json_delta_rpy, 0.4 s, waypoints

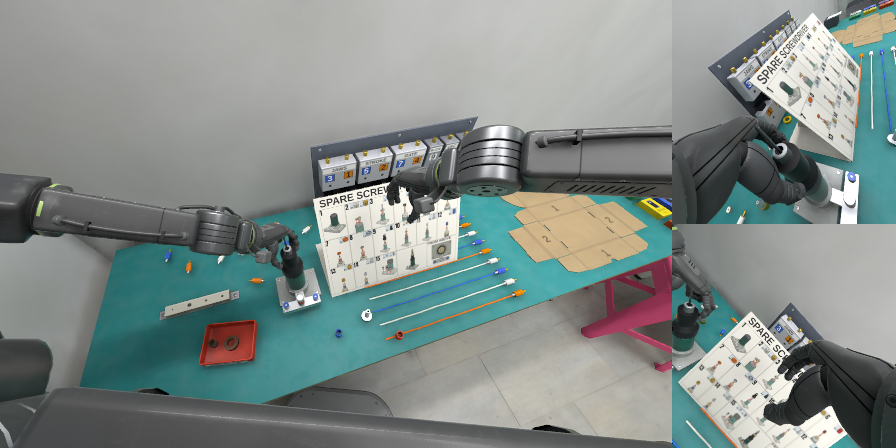R 461 -98 332, 0 0 -100, 86 50 0, 40, tips 12 13 105, 20 66 105, 5 65 105, -8 34 56, -18 33 50. L 420 146 191, -12 -20 -97, -94 35 4, 46, tips 12 -9 104, 21 -68 106, 5 -68 105, -8 -34 52, -18 -33 47. Base. Head 4 52. Camera 127 8 700, 61 5 -79, 8 -100 0

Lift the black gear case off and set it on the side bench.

{"right": {"position": {"x": 1.1, "y": -2.1, "z": -0.8}, "rotation": {"roll": 0.1, "pitch": 0.0, "yaw": 0.0}, "grip": 0.49, "thumb": {"thumb_x": -0.1, "thumb_y": 0.1, "thumb_z": 0.2}, "index": {"index_x": 0.0, "index_y": 0.1, "index_z": 0.3}, "middle": {"middle_x": 0.0, "middle_y": 0.2, "middle_z": 0.0}, "ring": {"ring_x": 0.0, "ring_y": 0.0, "ring_z": -0.4}, "little": {"little_x": 0.2, "little_y": 0.1, "little_z": 0.0}}, "left": {"position": {"x": 7.7, "y": -2.6, "z": 4.7}, "rotation": {"roll": -1.7, "pitch": -2.2, "yaw": -30.8}, "thumb": {"thumb_x": 0.0, "thumb_y": -0.9, "thumb_z": 0.0}, "index": {"index_x": -0.9, "index_y": -0.6, "index_z": 0.0}, "middle": {"middle_x": 0.0, "middle_y": -0.1, "middle_z": 0.0}, "ring": {"ring_x": 0.0, "ring_y": 0.1, "ring_z": 2.6}, "little": {"little_x": 0.1, "little_y": 0.3, "little_z": 2.6}}, "base": {"forward": 0.0, "left": 0.2, "turn_left": 0.0}}
